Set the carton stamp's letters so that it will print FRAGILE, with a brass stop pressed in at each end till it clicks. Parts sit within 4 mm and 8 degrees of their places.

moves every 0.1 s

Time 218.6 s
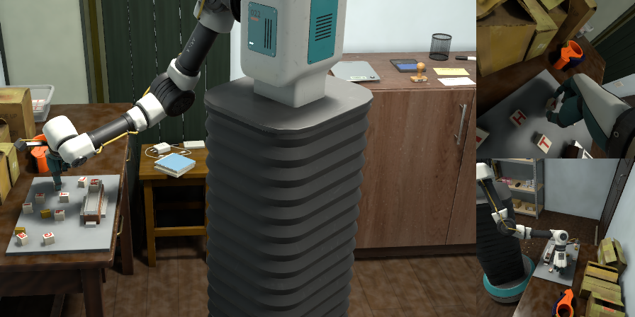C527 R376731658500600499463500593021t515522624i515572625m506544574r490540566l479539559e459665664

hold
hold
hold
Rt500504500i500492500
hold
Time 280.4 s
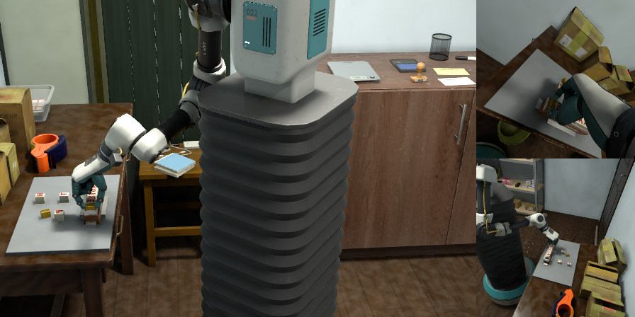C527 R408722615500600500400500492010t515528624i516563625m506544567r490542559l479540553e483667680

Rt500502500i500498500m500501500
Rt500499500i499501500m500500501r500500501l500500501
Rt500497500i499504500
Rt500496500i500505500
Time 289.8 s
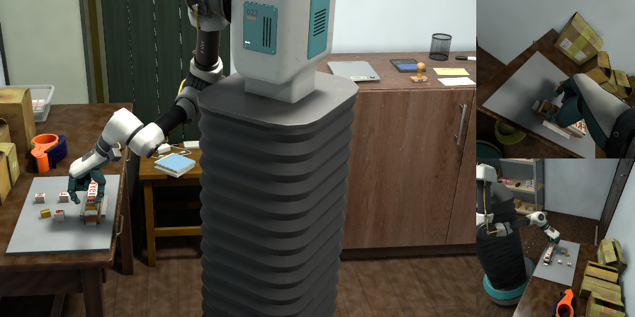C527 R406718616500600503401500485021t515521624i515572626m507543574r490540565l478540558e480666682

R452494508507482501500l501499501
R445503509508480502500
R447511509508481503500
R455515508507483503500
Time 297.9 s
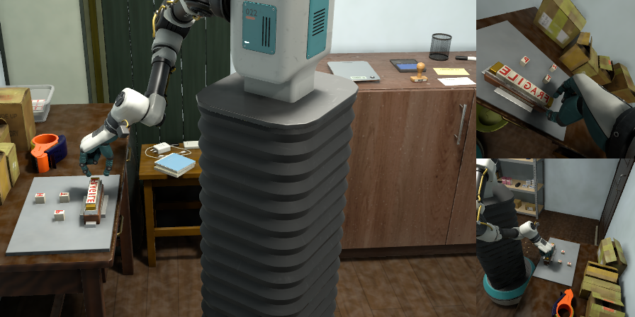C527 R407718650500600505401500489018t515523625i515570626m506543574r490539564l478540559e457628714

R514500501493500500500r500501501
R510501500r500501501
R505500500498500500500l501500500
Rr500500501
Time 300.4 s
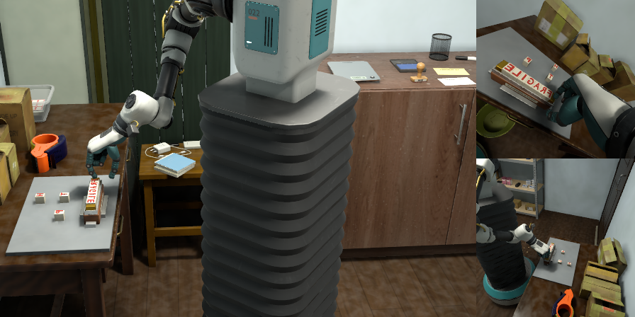C527 R410720651494600498401494487019t515523625i515570626m506543574r490540566l479539559e463629716

Ri500506502
Ri500506501
hold
Ri500507500
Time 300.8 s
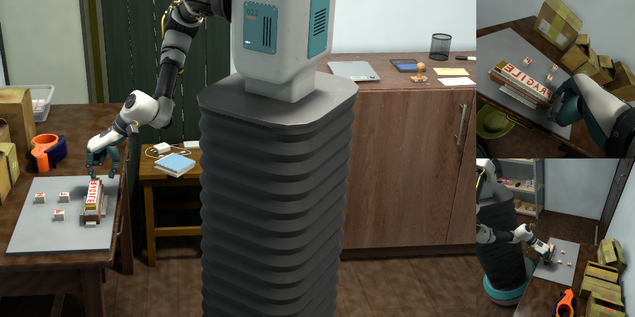C527 R410720651495600498401495488019t515523625i515570626m506544574r490540566l479539559e463629716

hold
hold
R500500498501500498500
R499498498501500496500i499506500
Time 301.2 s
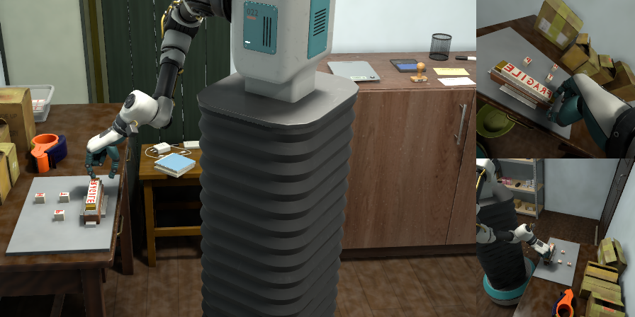C527 R410720651496600499401496488020t515523625i515571626m506544574r490540566l479539559e463629716

R498497498502500495500
R495496498502501495500i499503500
R493496497i500498500
R489496497i500495500
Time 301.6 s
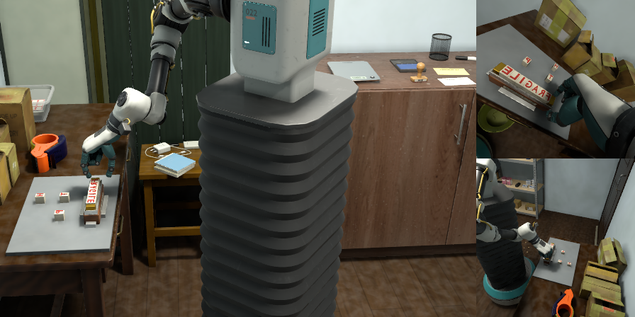C527 R408719650501600500401501489022t515522625i515575626m506544574r490540566l479539559e456625715

R490499498
R493502498
R497505498
R500508499
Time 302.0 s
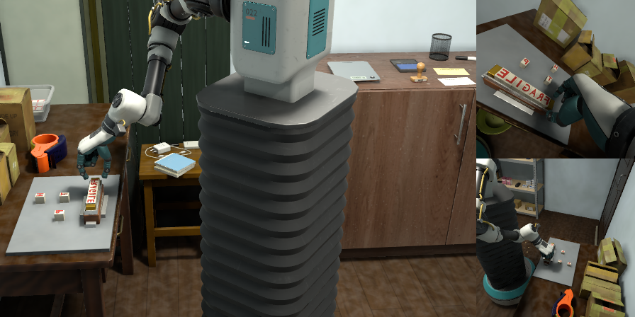C527 R405720650501600500401501489020t515522625i515572626m506543574r490540566l479539559e454626714

R501508499
R501508498
hold
R500502498
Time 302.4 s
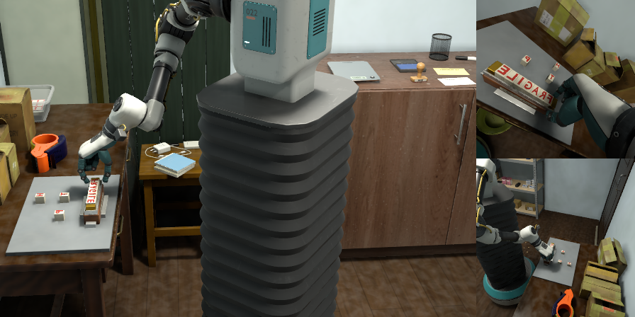C527 R405723650501600500401501489020t515522625i515572626m506543574r490540566l479539559e459631713

hold
hold
hold
R500497499t500505500i500493500
R500496500
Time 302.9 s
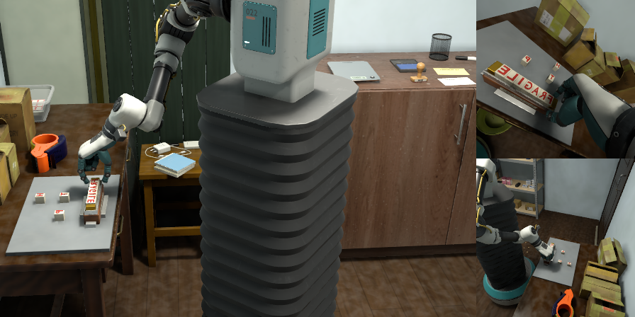C527 R405723650501600500401501489019t515523625i515571626m506543574r490540566l479539559e459631713

R499496500t500505500i500493499
Rt500502500i500496499
Rt500508498i501489497m500500499r500500499l500500499
Rt500509497i501489497m500500498r500501498l500500498
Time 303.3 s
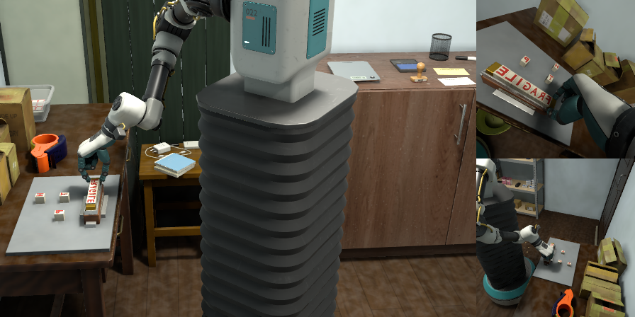C527 R405723650501600500401501489010t515529624i515564625m506543573r490540566l479539559e458630714

Rt500509497i501489497m500500497r500500497
Rt501510498i502488497m500500497r500500497l500500498
Rt501511497i502487496m500500497r500500497l500501498
R501498498t501513497i502487496r500501498
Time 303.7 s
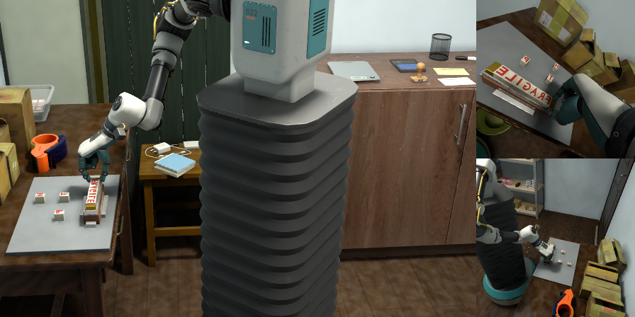C527 R405723650501600500401501489010t516529624i515563625m506544570r490540562l478540556e458630714

R501497498t501515496i502485496m500500498r500501498l500501498
R501495498t501516496i503484495m500500498
R500494498t501516495i503483494m500500498r500501498l500500498
R500494499t501517495i503482494m500500497r500501498l500501498
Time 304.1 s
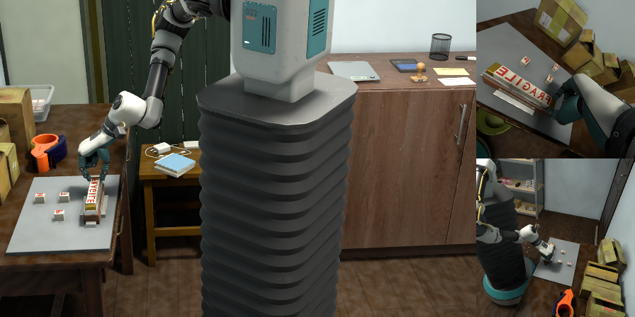C527 R405721650501600500401501489009t516529624i516562625m506544568r490541560l478540554e457628714

Rt500513496i502486495m500500497r500501497
R501497499t500509498i501490497m500500497l501501498
Rt500507498i501493498m500501498r499501498l500501498
Rt500505499i501495499l500500499
Rt500504499i501496499m500500501r499500500l500499501
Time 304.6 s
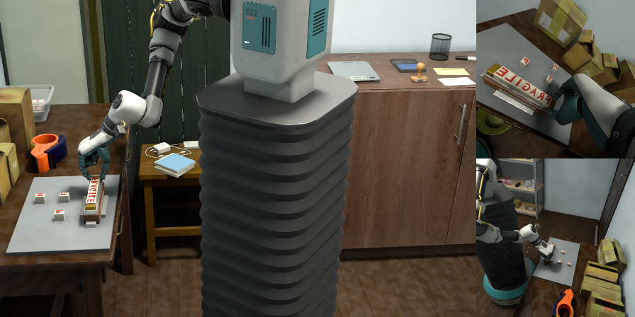C527 R405721650501600500401501489011t516528624i516563626m506545564r490543557l478542552e455627714

R500499499t499503499i500497499m500500503r500499502l501499502
R500501498t499502499m500499504r500499503l501499503
R500503498i500497499m500500504r500499503l501499503
R500503498t500507498i501493498
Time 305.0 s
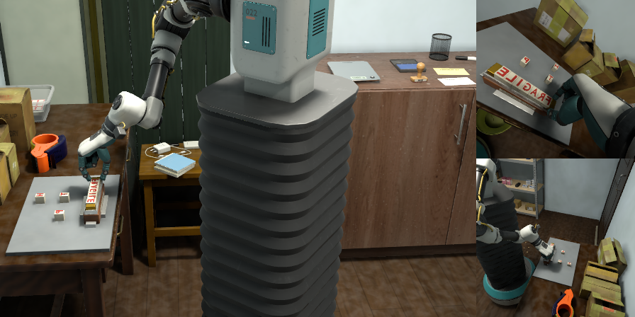C527 R405722650501600500401501489011t515527624i515563625m506544568r490541560l479540555e457629714

R500502499t502512497i502488496m500501500l501500500
Rt502520494i503481493m500500498r500501498l500501498
Rt504529490i505473489m500500497
Rt504531488i506470487m500500497r500501497l500500498
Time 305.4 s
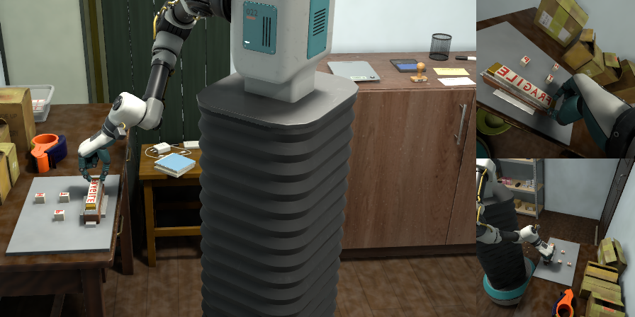C527 R405722650501600500401501489009t515529624i515562625m506544566r490542559l478541554e458629714

Rm500500497r500501497l500501498
Rt503523493i504479492r500500498
Rt501508498i501493498m500500501r500500501l500500501
Rt500499500i500501500
Rt500497500i499503500
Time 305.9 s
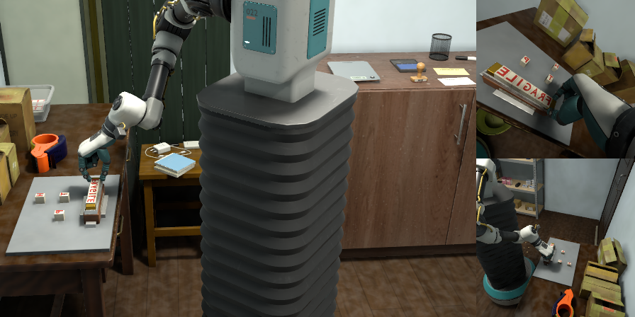C527 R405722650501600500401501489011t515528624i516563625m506544565r490542558l478541553e457629714

Rt500495500i500505500
Rt500483500i500519500m500499503r500498503l500500502
Rt500480500i500522500m500499505l500500503
R501498498t500486500i500516500m500500506r500498504
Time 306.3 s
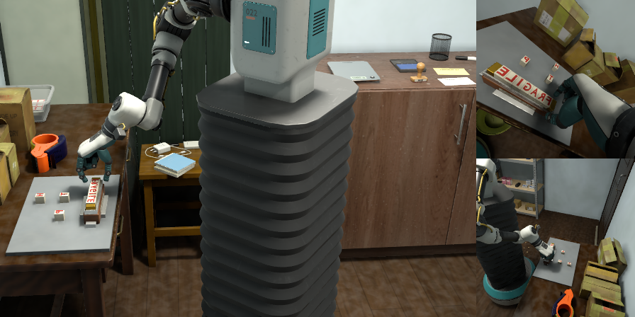C527 R405723650501600500401501489032t515514624i515579626m506543568r490541561l478541555e458630714

Rm500500505r500499503
Rm500500504r500500502l500500502
Rr500500502
R500499499r500500502
Rr500500502l501499501
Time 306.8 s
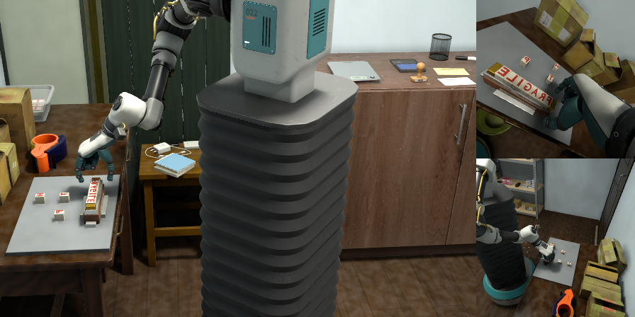C527 R405722650501600500401501489041t515508624i515585625m506543574r490540565l478541558e458630714

Rl501498502
Rl501499501
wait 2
R500495499
R500490498
R500480496502500500500
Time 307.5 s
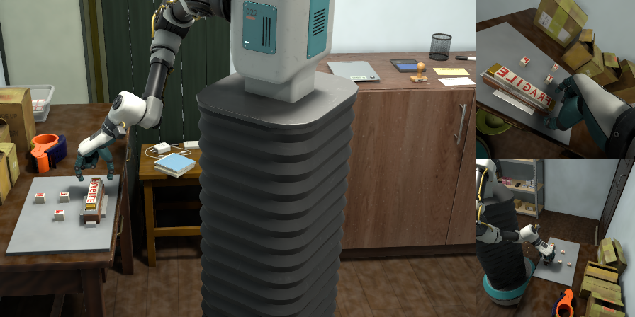C527 R405721650501600500401501489041t515508624i515585625m506543574r490540566l479539559e455627714

R501471491505500501500
R502459482510499502500
R503453475515500502500e446469477
R503454475516500502500e476498485
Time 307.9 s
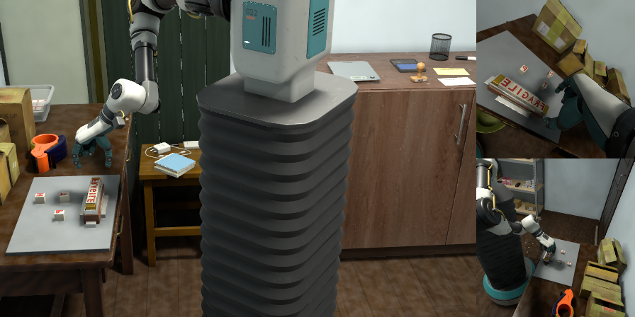C527 R405707646499599511401500488041t515508624i515585625m506543574r490540566l479539559e437613709

R502461479514500502500e519537498
R502475487509500501500e540555503
R503487491506500501500e541550499
R502495495e524529497
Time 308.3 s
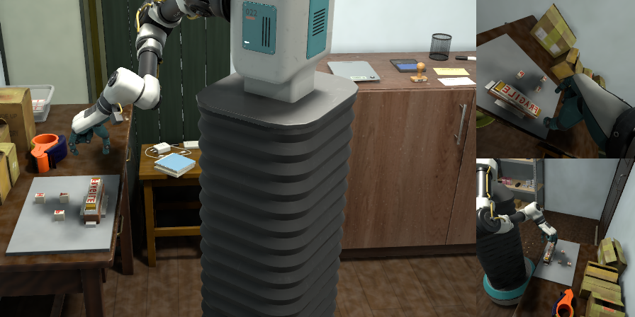C527 R406697641497597525401500489041t515508624i515585625m506543574r490540566l479539559e446629708

Re509512498
hold
hold
hold
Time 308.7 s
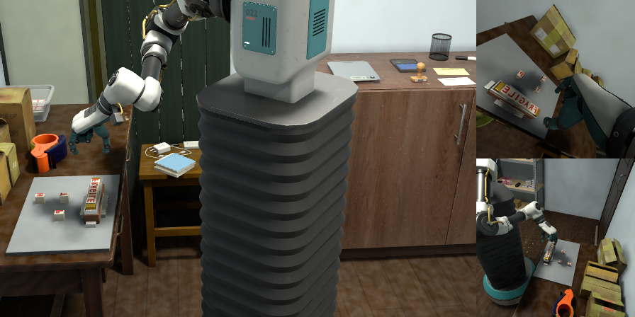C527 R406696640497597526401500488041t515508624i515585625m506543574r490540566l479539559e449633708

hold
hold
R501500497
R501500497
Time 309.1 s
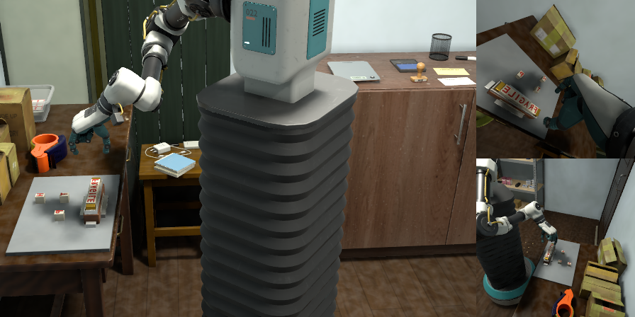C527 R406696640497597525401500488041t515508624i515585625m506543574r490540566l479539559e450633708

hold
hold
hold
hold
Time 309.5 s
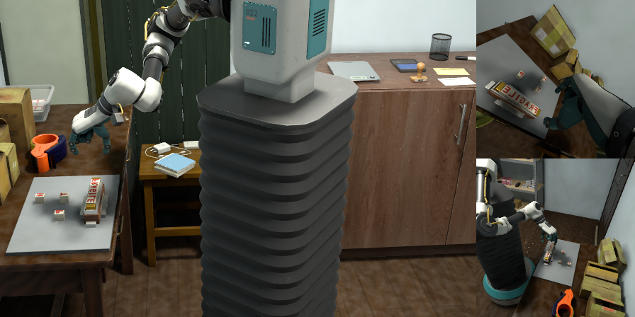C527 R406696640497597525401500489041t515508624i515585625m506543574r490540566l479539559e451634708

hold
hold
hold
hold
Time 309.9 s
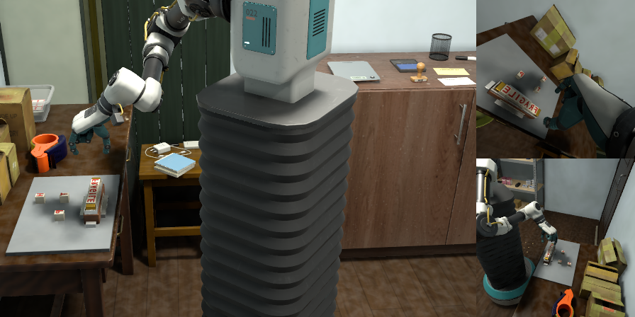C527 R406696640497597525401500489041t515508624i515585625m506543574r490540566l479539559e451634708

done
